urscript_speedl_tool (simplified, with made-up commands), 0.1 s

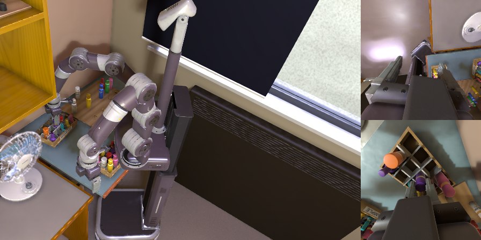R -449 1326 1209, 0 100 1, -58 -1 82, 27. L -148 1072 675, -1 100 -1, -68 0 73, 94. Base. Camera 1426, 15 69 71, 98 -21 0

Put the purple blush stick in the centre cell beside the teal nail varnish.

right: speedl(in_tool([-0.001, 0.004, 0.015, 0.02, -0.03, 0.09]), a=5)
right: rq_move(141)
left: speedl(in_tool([-0.004, -0.002, -0.001, 0.00, 0.00, 0.00]), a=5)
left: rq_move(0)
set_base([0.000, 0.000, 0.00])
